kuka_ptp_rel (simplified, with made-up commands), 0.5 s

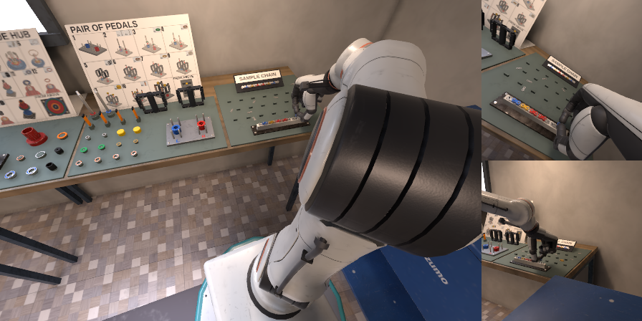R joints 46 -6 116 22 51 -70, 486 -291 37, 5 4 -100, 99 -16 4, 0, tips 24 55 155, 26 77 157, 9 62 97, -14 59 85, -30 55 77. Torso joints 251. Base. Camera 11 109 510, 59 -21 -78, -36 -93 -1

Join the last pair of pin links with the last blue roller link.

PTP_REL {A1 -0.01, A2 0.03, A3 0.57, A4 0.53, A5 -0.58, A6 -0.32}
